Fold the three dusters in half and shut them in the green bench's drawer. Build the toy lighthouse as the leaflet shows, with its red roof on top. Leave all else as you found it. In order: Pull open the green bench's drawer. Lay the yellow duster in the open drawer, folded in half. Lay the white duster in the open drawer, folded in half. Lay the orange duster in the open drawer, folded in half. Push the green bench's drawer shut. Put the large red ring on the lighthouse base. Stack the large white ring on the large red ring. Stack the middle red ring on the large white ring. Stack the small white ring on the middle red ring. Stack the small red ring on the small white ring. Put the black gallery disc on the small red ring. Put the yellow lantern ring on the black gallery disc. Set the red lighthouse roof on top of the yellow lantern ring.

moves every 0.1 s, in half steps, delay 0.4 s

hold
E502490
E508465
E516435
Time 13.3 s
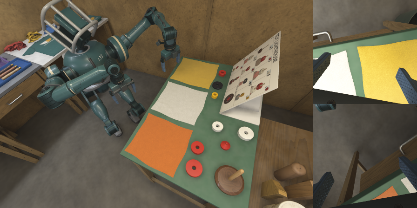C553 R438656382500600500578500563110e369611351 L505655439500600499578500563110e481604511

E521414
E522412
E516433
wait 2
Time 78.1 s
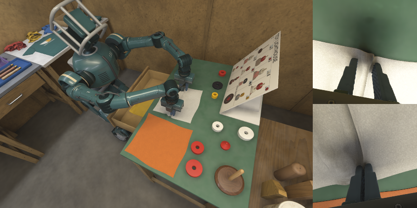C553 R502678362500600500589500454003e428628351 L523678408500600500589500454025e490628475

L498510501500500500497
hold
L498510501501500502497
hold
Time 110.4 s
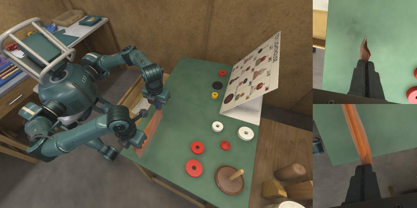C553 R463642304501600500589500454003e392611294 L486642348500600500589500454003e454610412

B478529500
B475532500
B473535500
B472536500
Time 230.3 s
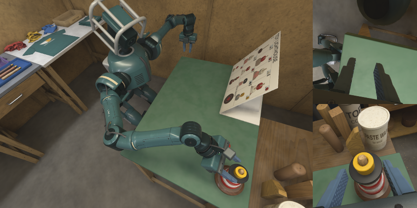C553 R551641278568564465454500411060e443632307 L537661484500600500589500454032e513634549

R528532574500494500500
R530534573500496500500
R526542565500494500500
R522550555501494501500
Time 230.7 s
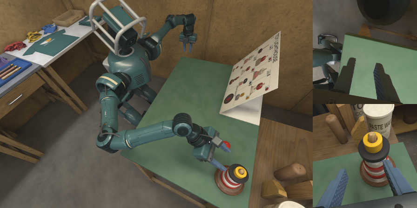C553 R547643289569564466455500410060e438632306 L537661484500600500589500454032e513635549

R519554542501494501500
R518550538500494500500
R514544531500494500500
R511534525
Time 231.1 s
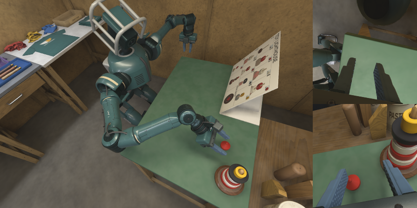C553 R553651304570564468459500409060e443635307 L537661484500600500589500454032e513635549

R508520515500498500500
R502508506
hold
hold
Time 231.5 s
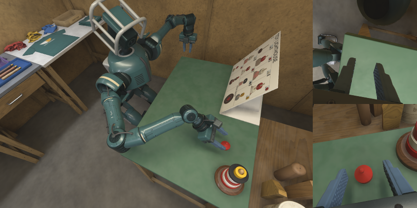C553 R557661312571564472463500407060e446639308 L537661484500600500589500454032e513635549

hold
hold
R504506499
R510514496
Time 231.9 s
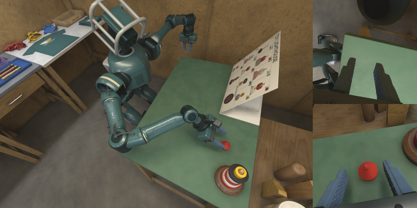C553 R558664314571564472464500407060e447640308 L537661484500600500589500454032e513635549

R514520495
R516522494
R516524494
R514528495
R512528495e508502503
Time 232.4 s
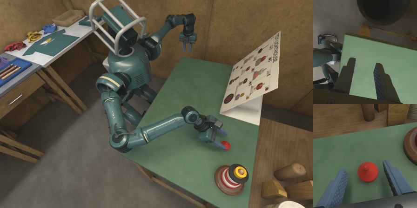C553 R559666313571564472464500407060e448640309 L537661484500600500589500454032e513635549

R509528495e501504501
R506524498
R504520499
R503510500
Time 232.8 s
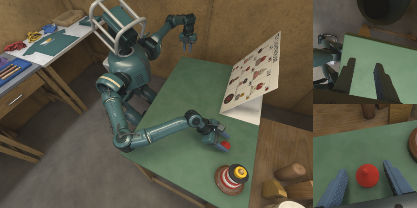C553 R562671312571565472464500407060e450643309 L537661484500600500589500454032e513635549

hold
R500500500
hold
R500500500500500500460
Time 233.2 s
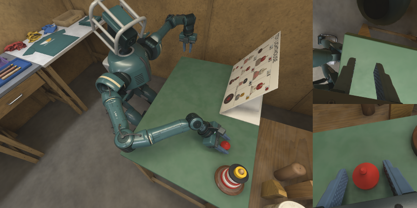C553 R563676312571564472464500407060e451644310 L537661484500600500589500454032e513634549

R500500500500500500460
R500500500500500500460
R500500500500500500460
R500500500500500500460
R500500500500500500490
R500500500500500500490
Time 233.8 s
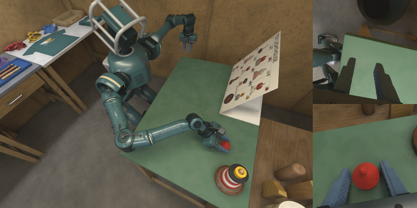C553 R563676312571564472464500407046e451644310 L537661484500600500589500454032e513634549

R500500500500500500490
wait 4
R500484500
R500466500
R500450500
R500446497
R498440489
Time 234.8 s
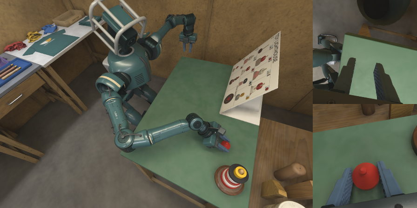C553 R563676312571564472464500407041e451644310 L537661484500600500589500454032e513634549

R497436481500502500500
R496430471500504500500
R496428469500504500500
R495426467500504500500
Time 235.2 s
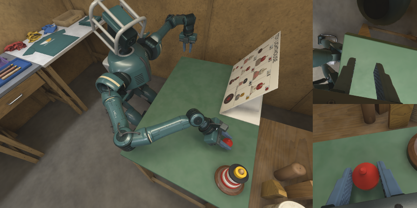C553 R563666311571564472464500407041e451641310 L537661484500600500589500454032e513634549

R494424466500504500500
R494424463500504500500
R493428458500504500500
R490442450499504499500
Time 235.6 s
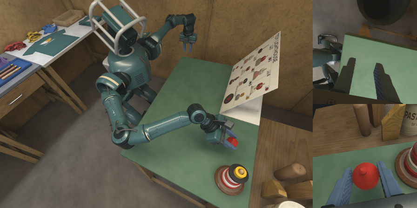C553 R563651305571564471462500408041e451635310 L537661484500600500589500454032e513634549

R489454440499504499500
R488472433500504500500
R487484434500504500500
R488494438500506500500
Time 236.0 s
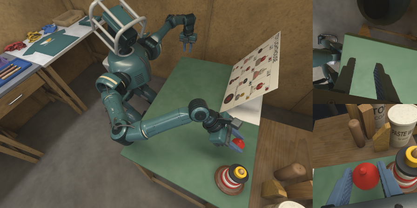C553 R561635297570564469459500409041e453629312 L537661484500600500589500454032e513634549

R489502446500506500500
R493510458
R493516471499502499500
R497512487
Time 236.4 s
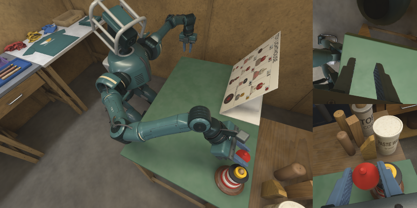C553 R559630283569564467457500410041e453626312 L537661484500600500589500454032e513634549

R499506496
hold
hold
R500504500
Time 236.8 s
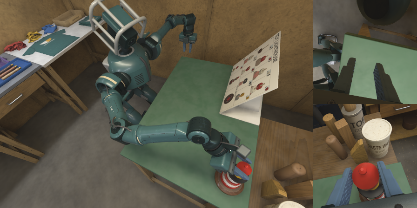C553 R557632276569564465454500411041e453627312 L537661484500600500589500454032e513634549

R500508500
R500510500
R500508500
R501508501
R500508500
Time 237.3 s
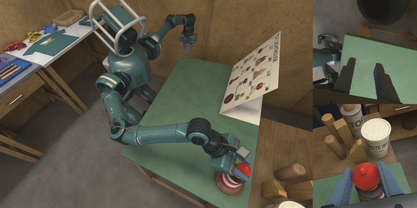C553 R557633275569564465454500411041e452627312 L537661484500600500589500454032e513634549

R500510500
R500508500
R500508500
R500506500
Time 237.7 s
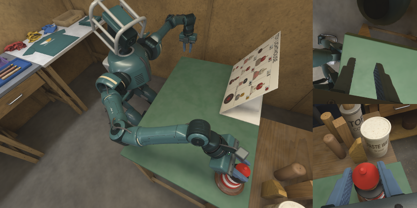C553 R557634275569564465454500411041e452628311 L537661484500600500589500454032e513634549

R500506500
R500504500
hold
hold
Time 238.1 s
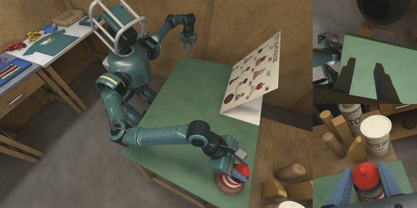C553 R557636275569564465454500411041e451629311 L537661484500600500589500454032e513634549

R500506500
R500510500e499496499
R500512500
R500516500
hold
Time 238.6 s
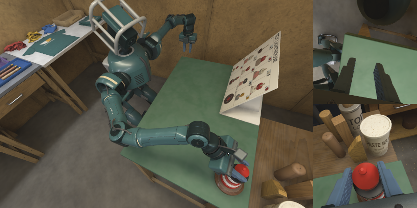C553 R557637275569564465454500411041e451629311 L537661484500600500589500454032e513634549

R500518500
hold
R501520499
hold
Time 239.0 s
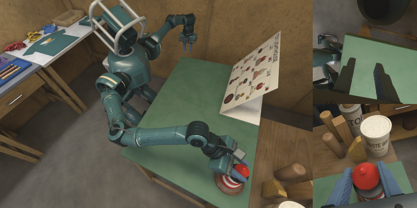C553 R557637275569563465454500411041e450629311 L537661484500600500589500454032e513635549

hold
R501514499
R501510499
R500506500
R500502500
R501498499
R501496499
R500494500
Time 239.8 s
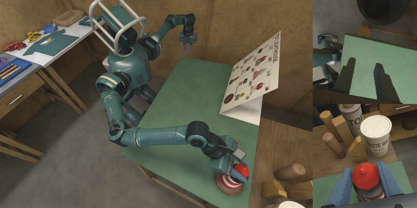C553 R557637275569563465454500411041e450629311 L537661484500600500589500454032e513635549

R500494500500500500500
R500496500
hold
hold
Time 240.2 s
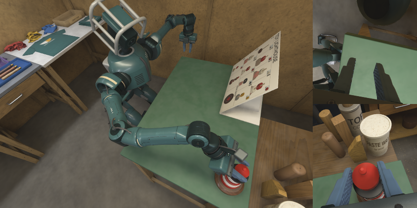C553 R557637275568564465454500411041e451628311 L537661484500600500589500454032e513635549

R500494500
R500488500
R500486500
R500488500
hold
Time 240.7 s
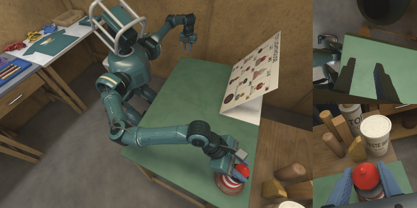C553 R557636275568564465454500411041e451628311 L537661484500600500589500454032e513634549

hold
R500506500
R500510500
R500512500
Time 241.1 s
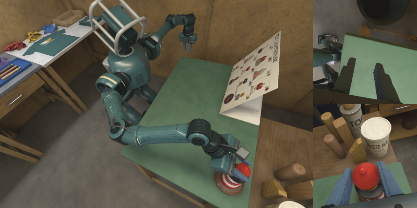C553 R557634275568564465454500411041e452627312 L537661484500600500589500454032e513634549

R500512500
R500512500
R500512500
R500512500501500501500
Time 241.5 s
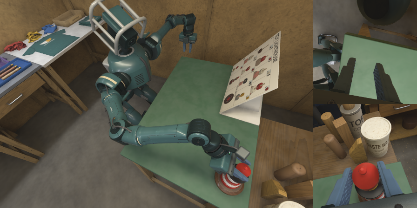C553 R557634275568564465454500411041e452627311 L537661484500600500589500454032e513634549

R500512500501500504500
R500516500
R500520500502500506500
R500526500
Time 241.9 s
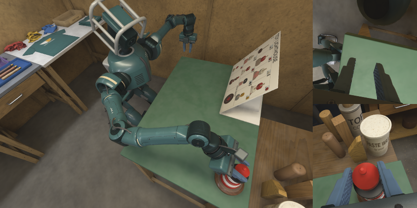C553 R557637275568564465454500411041e451628311 L537661484500600500589500454032e513634549

R500532500504500507500
R501536499505500509500
R501540499
hold
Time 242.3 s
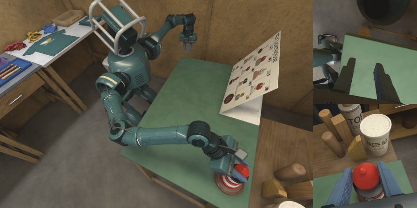C553 R557637275568564465454500411041e452629311 L537661484500600500589500454032e513634549

hold
hold
R500526497502500506500
R499522499501500504500
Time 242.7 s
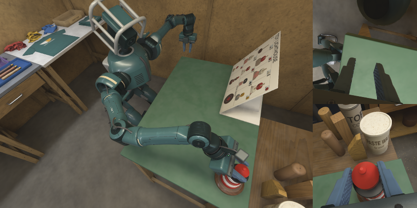C553 R557638276567566466455500411041e452629311 L537661484500600500589500454032e513634549

R499516499500500503500
R500512500500500500500
R500508500
R500504500
R499500499
